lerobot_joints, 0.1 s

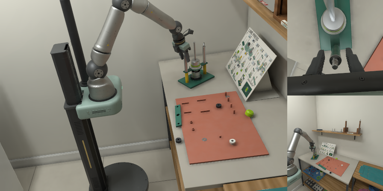R joints -13 26 7 108 -1 33 -10, 547 184 181, 21 12 -97, 50 -87 1, 44. Torso joints 590. Base. Camera 310 -1575 1086, -2 84 -54, 99 -6 -13
{"j1.pos": -13.3, "j2.pos": 25.7, "j3.pos": 7.1, "j4.pos": 107.6, "j5.pos": -1.5, "j6.pos": 33.2, "j7.pos": -9.6, "grip.pos": 40, "t1.pos": 589.7, "forward.pos": 0.0, "left.pos": 0.0, "turn_left.pos": 0.0}

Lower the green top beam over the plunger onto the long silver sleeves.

{"j1.pos": -13.1, "j2.pos": 23.0, "j3.pos": 7.3, "j4.pos": 105.9, "j5.pos": -1.1, "j6.pos": 37.5, "j7.pos": -9.5, "grip.pos": 40, "t1.pos": 589.8, "forward.pos": 0.0, "left.pos": -0.1, "turn_left.pos": 0.0}
